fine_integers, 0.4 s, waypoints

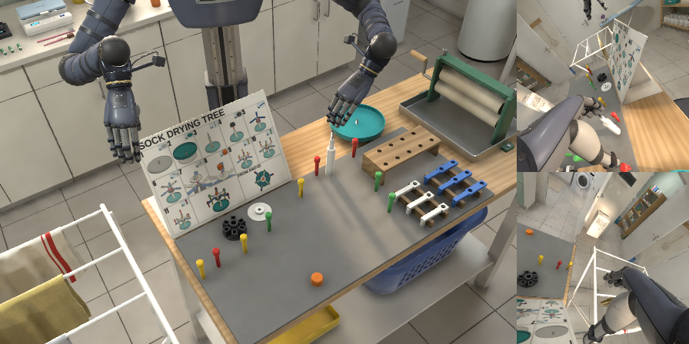R 546 -240 1195, 0 0 -100, 100 0 0, 96, tips 15 -12 123, 21 106 124, 4 106 125, -13 107 122, -28 104 102. L 368 328 1072, -11 -10 -99, -61 79 -1, 85, tips 15 4 124, 21 -97 125, 4 -96 125, -12 -98 122, -28 -98 106. Base. Camera 1489 -6 1984, -71 5 -71, 12 99 -5
54600,-24026,119528,22217,22202,-16,9600,1495,-1206,12305,2111,10567,12423,395,10635,12532,-1254,10671,12162,-2815,10437,10222,36778,32846,107217,9714,-28426,911,8520,1511,370,12444,2112,-9660,12525,408,-9640,12496,-1237,-9757,12183,-2758,-9777,10575,0,0,0

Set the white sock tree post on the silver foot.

54620,-24048,119510,22220,22211,-3,9600,1492,-1200,12307,2112,10562,12425,393,10631,12533,-1256,10666,12164,-2816,10434,10224,41837,29291,107023,9625,-28185,901,8526,1517,362,12446,2117,-9655,12528,403,-9659,12496,-1239,-9738,12185,-2755,-9795,10603,7,2,2
